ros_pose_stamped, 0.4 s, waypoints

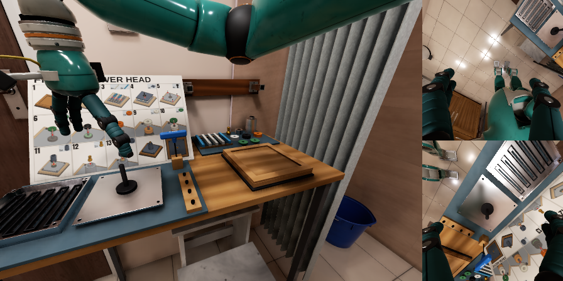R 497 -144 144, 7 -7 -99, 98 17 6, 126, tips 0 -91 135, 12 90 136, -12 90 136. L 341 184 389, 0 0 -100, 0 -100 0, 126, tips 0 75 145, 12 -74 147, -12 -74 147. Base. Head -52 22. Camera 165 -73 251, 58 -73 -37, -78 -62 0
right_pose: {position: {x: 0.4969, y: -0.1440, z: 0.1438}, orientation: {x: 0.645, y: 0.762, z: -0.004, w: 0.050}}
right_gripper: {position: 0.1261}
right_thumb: {thumb_x: 0.0000, thumb_y: -0.0911, thumb_z: 0.1346}
right_index: {index_x: 0.0115, index_y: 0.0902, index_z: 0.1360}
right_middle: {middle_x: -0.0115, middle_y: 0.0902, middle_z: 0.1360}
left_pose: {position: {x: 0.3415, y: 0.1839, z: 0.3890}, orientation: {x: -1.000, y: 0.000, z: 0.001, w: 0.001}}
left_gripper: {position: 0.1261}
left_thumb: {thumb_x: 0.0000, thumb_y: 0.0751, thumb_z: 0.1454}
left_index: {index_x: 0.0115, index_y: -0.0740, index_z: 0.1466}
left_middle: {middle_x: -0.0115, middle_y: -0.0740, middle_z: 0.1466}
base: {forward: 0.0000, left: 0.0000, turn_left: 0.000}
head: {pan: -0.900, tilt: 0.383}

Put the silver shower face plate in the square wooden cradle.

right_pose: {position: {x: 0.5463, y: -0.0631, z: 0.1073}, orientation: {x: 0.803, y: 0.596, z: 0.001, w: 0.013}}
right_thumb: {thumb_x: 0.0000, thumb_y: -0.0913, thumb_z: 0.1345}
right_index: {index_x: 0.0115, index_y: 0.0906, index_z: 0.1358}
right_middle: {middle_x: -0.0115, middle_y: 0.0905, middle_z: 0.1358}
left_pose: {position: {x: 0.3415, y: 0.1839, z: 0.3890}, orientation: {x: -1.000, y: 0.000, z: 0.001, w: 0.000}}
base: {forward: 0.0001, left: -0.0001, turn_left: 0.000}
